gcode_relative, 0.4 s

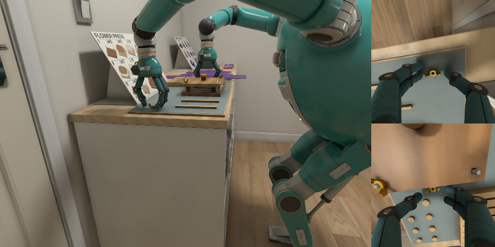R 450 -139 843, 0 -1 -100, 99 -11 0, 42, tips 0 -30 145, 12 29 147, -12 29 147. L 583 238 830, 0 0 -100, 98 -21 0, 43, tips 0 30 146, 12 -29 147, -12 -29 146. Base. Camera 295 923 1016, 23 -91 -34, -97 -23 -4

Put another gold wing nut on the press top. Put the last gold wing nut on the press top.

T1 G91 G1 X0.1 Y0.1 Z-13.2 A0.0 B0.0 C0.0 S42.1
T2 G91 G1 X0.0 Y0.0 Z0.0 A0.0 B0.0 C0.0 S42.9
